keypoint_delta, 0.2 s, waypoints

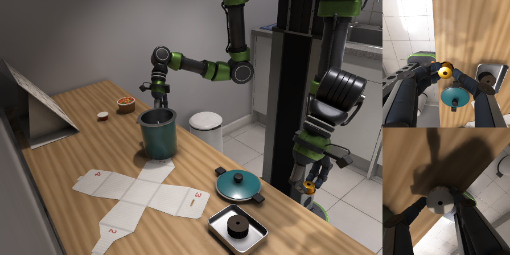R -165 580 1104, 0 100 0, 21 0 98, 46, tips 0 -45 146, 12 16 157, -12 20 157. L 243 487 526, 8 100 5, -85 10 -52, 18, tips 0 18 145, 12 -17 146, -12 -17 146. Base. Camera 1440, -4 51 86, 100 7 0

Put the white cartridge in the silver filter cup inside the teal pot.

R500473500504501514498501484t500505500i501495499m499495499 L500474500513498509487501493t500488496i500509496m500508497 B500500500
